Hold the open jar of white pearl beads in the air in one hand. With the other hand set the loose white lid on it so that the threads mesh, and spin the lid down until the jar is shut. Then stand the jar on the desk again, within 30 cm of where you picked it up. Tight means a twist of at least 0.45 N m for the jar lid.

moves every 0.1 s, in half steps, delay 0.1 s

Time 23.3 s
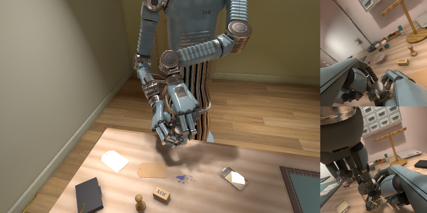C536 R508621370582550472469499405038t516565627i527619628m506619628r490564558l478562551e466599492 L510612369499600504467496594051t515446628i525377627m507379627r491437572l480439563e567554432

Li500505500m500505500
Li500505500m500505500
Li500505500m500499500
Li500501500m500499500
Lt501491500i500505500m500505499r499500498l500500498
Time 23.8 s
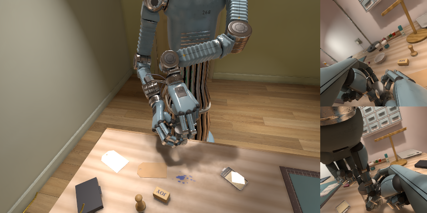C536 R508621370582550472469499405038t516565627i527619628m506619628r490564558l478562551e466599492 L510612368499600504467496594047t515446628i526383627m507383627r491437572l480439563e567554432

Lt502481499i499510499m500512498r500501496l501500496
Lt502475498i498514498m500515497
L498502501498512501500i498514498r500500496l501500496
L498502501498534501500t502476497i498515498m499516497r500500496l501500497
L503504501498558501500r499500496l501500497
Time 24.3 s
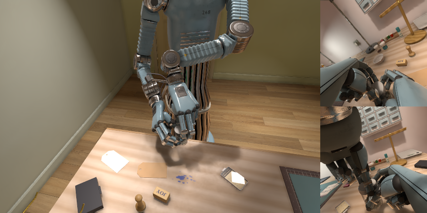C536 R508621370582550472468499405038t516565627i527619628m506619628r490564558l478562551e466599492 L509612368499600503474496596042t515442628i525384627m507384627r491438567l480439558e569554432

L503504501499578503500r499500496l500500497e609486489
L503502501499584503500r499500496l500500497
L501502502499580503500
L499504503499564503500m500515496r500499497l500499497e559470496
L501502502498548504500
